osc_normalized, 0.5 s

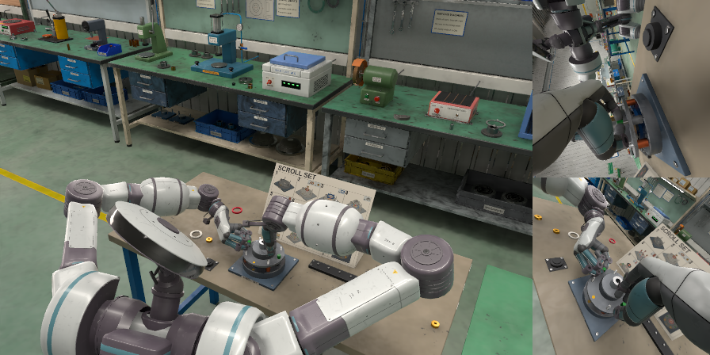R 625 -123 140, 0 0 -100, 95 31 0, 17, tips 22 39 153, 33 76 155, 9 77 155. L 697 -29 86, 11 -91 -41, 99 15 -7, 0, tips 24 -42 133, 27 -70 135, 9 -55 81. Base. Camera -525 -457 1104, 83 25 -50, 29 -96 0

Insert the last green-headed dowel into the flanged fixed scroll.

[0.000, 0.000, 0.000, 0.000, 0.000, 0.000, 0.72, 0.000, 0.000, 0.000, 0.000, 0.000, 0.000, 0.000, 0.000, 0.000, 0.000, 0.000, 0.000, 0.000, 0.000, 0.000, 0.81, -0.002, 0.053, 0.002, -0.007, -0.066, 0.002, 0.000, 0.000, 0.035, 0.000, 0.000, 0.000]
